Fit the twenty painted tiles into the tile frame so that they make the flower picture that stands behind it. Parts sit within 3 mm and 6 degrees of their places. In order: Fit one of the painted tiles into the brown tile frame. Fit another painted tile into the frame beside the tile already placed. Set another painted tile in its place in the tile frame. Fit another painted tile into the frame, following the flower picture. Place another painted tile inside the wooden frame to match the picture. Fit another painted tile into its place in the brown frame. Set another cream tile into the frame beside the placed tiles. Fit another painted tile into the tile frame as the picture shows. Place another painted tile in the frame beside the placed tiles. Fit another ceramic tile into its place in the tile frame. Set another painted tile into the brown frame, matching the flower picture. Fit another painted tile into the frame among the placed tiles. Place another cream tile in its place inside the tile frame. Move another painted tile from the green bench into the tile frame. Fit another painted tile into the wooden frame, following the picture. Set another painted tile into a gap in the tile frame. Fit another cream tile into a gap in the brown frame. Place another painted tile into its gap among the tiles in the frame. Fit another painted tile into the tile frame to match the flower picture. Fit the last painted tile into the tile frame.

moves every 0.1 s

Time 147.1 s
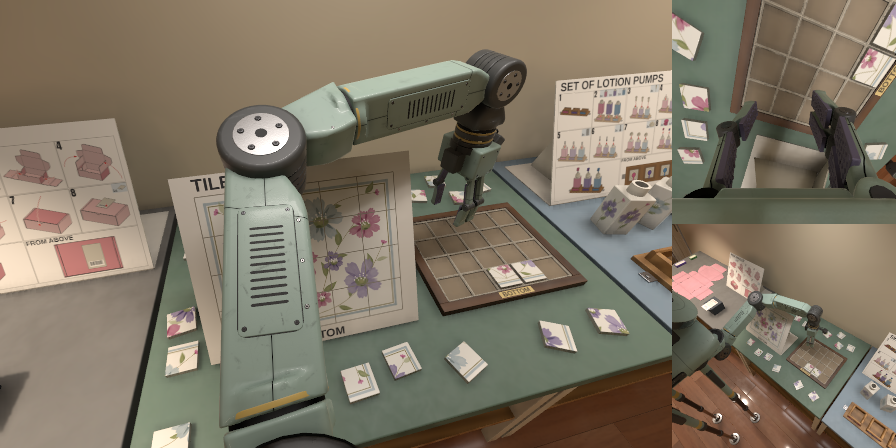C543 R555598373500600500555500416062e478546327

R443489524500486500500
R441490520500486500500
R439492517500486500500
R439494512500486501500
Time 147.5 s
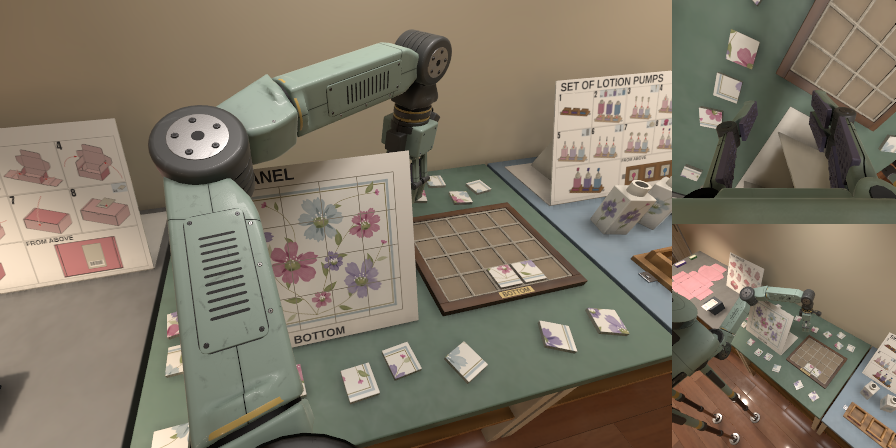C543 R530593382501600500571500429062e463544322

R437495509500485501500
R437497503500485500500
R436499499500485500500
R437501495500485501500
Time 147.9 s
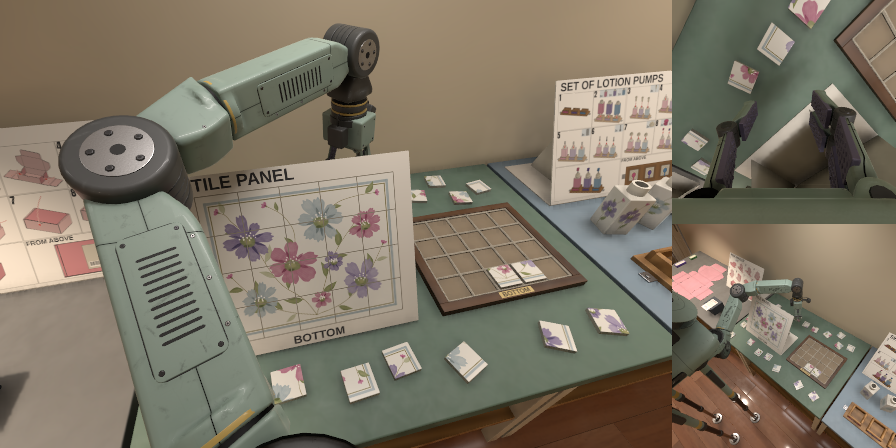C543 R503592383501600500585500447062e448543313

R437502492500485501500
R438504488500485500500
R437506485499485500500
R439508484499486500500
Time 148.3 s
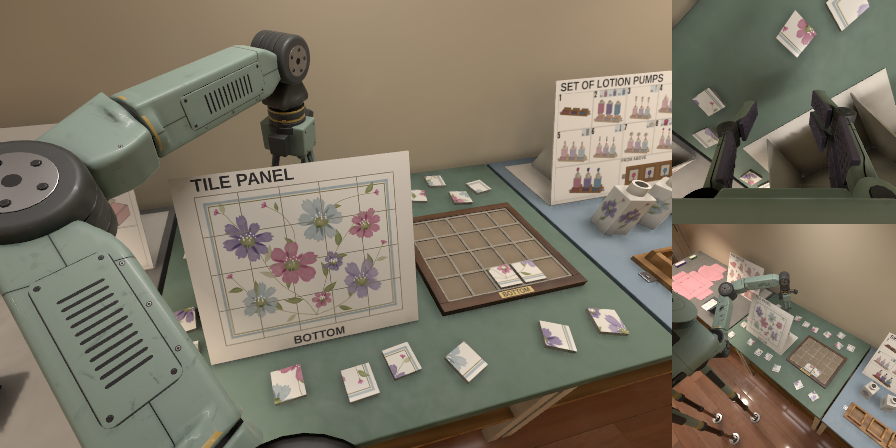C543 R476594379500600500594500467062e433543300

R439509483500486501500
R441511482500486501500
R440513482499485500500
R442516484499485500500
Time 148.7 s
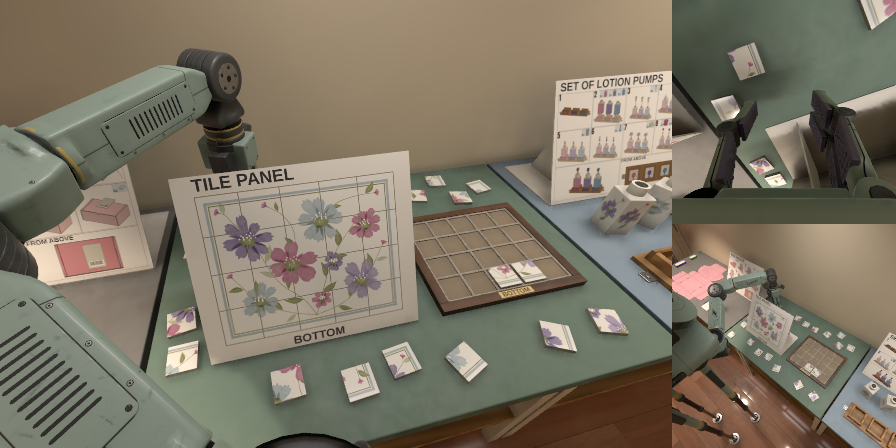C543 R450598371500600500599500488062e422545286

R442519485500486501500
R448523488500487501500
R457526492500489500500
R472525496500493500500
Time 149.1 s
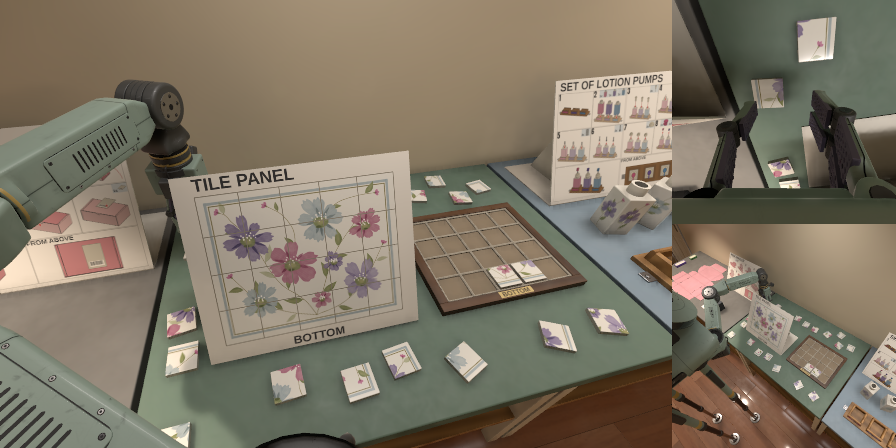C543 R427608366500600500600500507062e416550277

R487520499500497501500
R497511500500499501500
R500504500
hold
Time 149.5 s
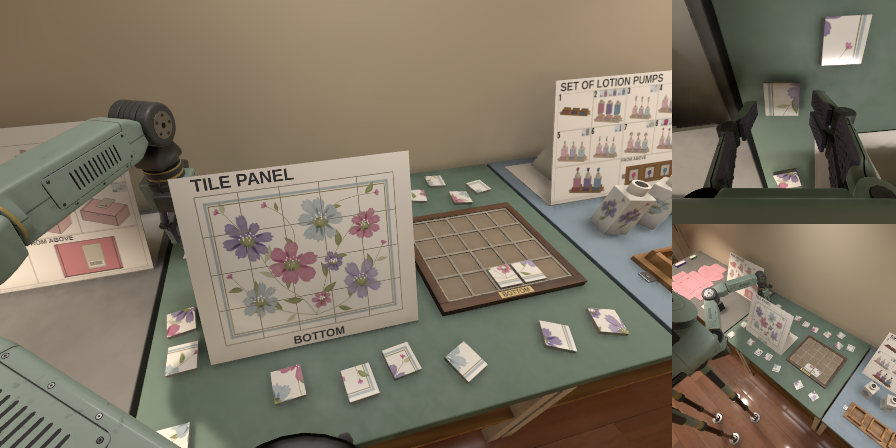C543 R424613366500600500599500510062e415553276

hold
R499507500
R498514499
R498517499
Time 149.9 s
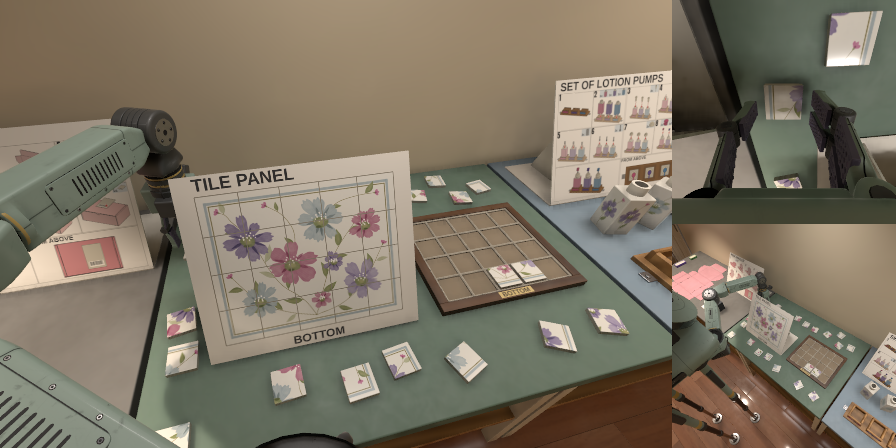C543 R423617365500600500599500510062e415554276

R500514499
R500509500
R500505500500500500482
hold
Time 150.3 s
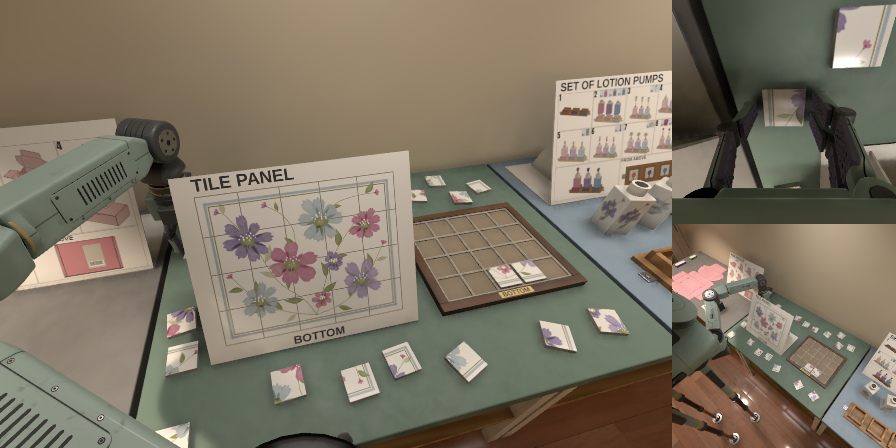C543 R423621365500600500599500510060e414556276

hold
hold
hold
hold
R500499500
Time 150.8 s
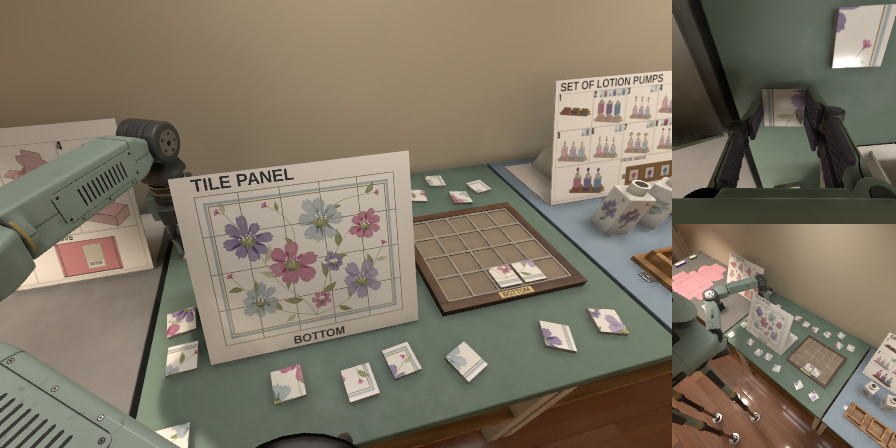C543 R423621365500600500599500510047e414556276

R503492500500501500500
R508483500500504500500
R520474502500510500500
R534469504500516500500
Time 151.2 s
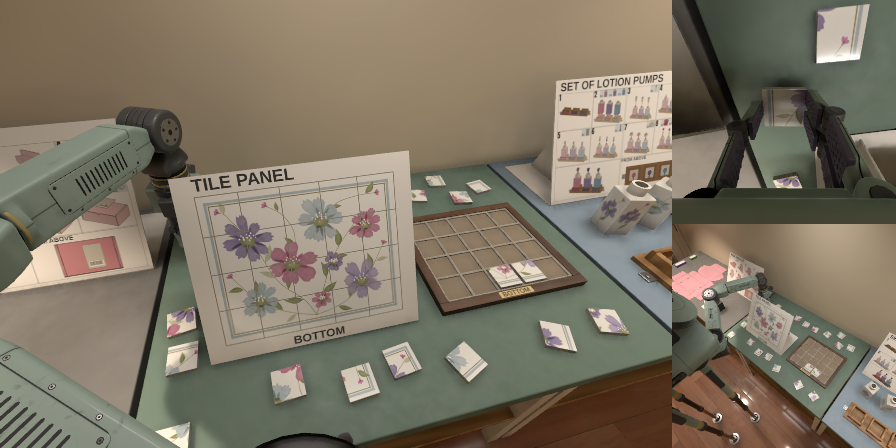C543 R428614366500600500600500503047e415553276

R544468506500521500500
R550469508500524500500
R553472510500526499500
R555474511499527499500
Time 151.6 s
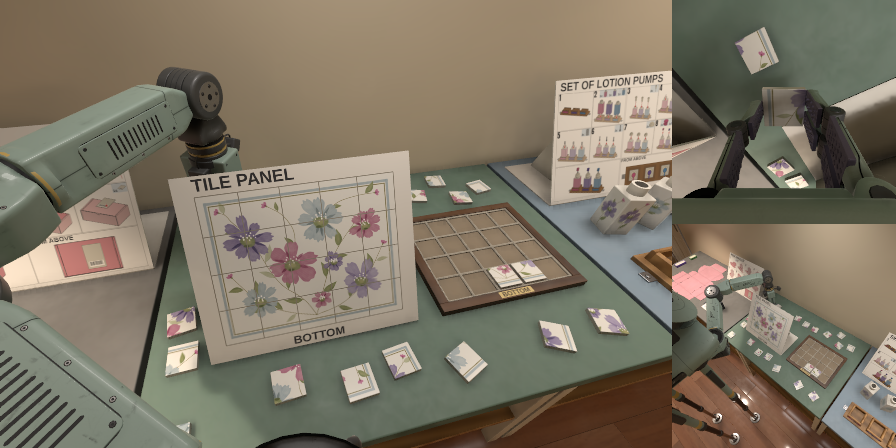C543 R448601369500600500595500469047e420547283

R556477512499526500500
R556478513500526500500
R556479513500527500500
R556480512500527499500
